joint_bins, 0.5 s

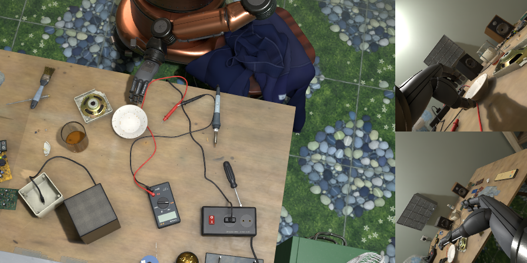R joints 58 9 5 130 109 65 -53, 423 -388 287, 71 69 14, 69 -66 -29, 81, tips 13 -10 103, 18 89 104, 3 90 105, -11 90 102. L joints 27 86 51 99 -10 -64 -73, 641 -22 58, 71 -11 -69, -68 14 -72, 46, tips 9 -3 104, 18 -62 105, 3 -61 105, -10 -61 102. Torso joints 51. Camera 1259 172 1775, -30 1 -95, -18 98 6

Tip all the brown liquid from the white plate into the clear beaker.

128 129 128 128 128 128 127 255 128 128 128 128 128 128 128 128 128 128 128 128 139 91 154 185 176 105 113 100 130 119 128 128 128 128 128 128 128 128 128 128 129
